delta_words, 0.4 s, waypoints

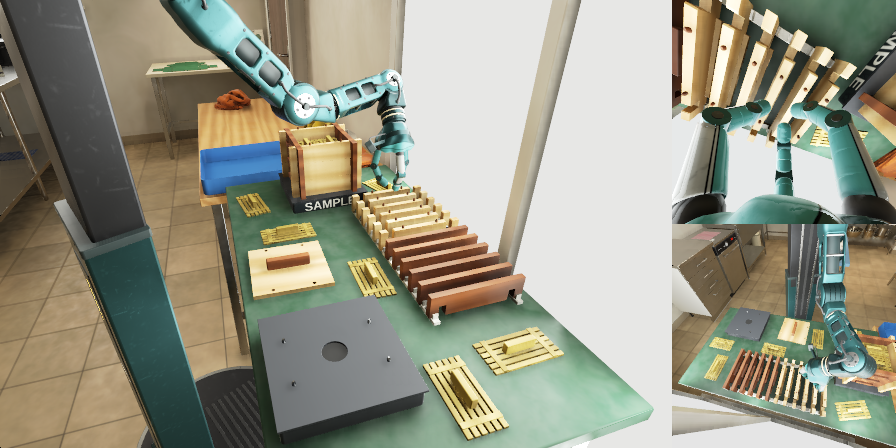R 139 445 984, -1 100 0, -24 0 97, 25, tips 0 -27 152, 16 9 153, -16 9 153. Base. Camera 562, -1 50 86, 100 2 0

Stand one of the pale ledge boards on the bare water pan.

R left 3 up 3 near 3 tipaway 0 open 1t500500500i500500500m500500500 B526501526
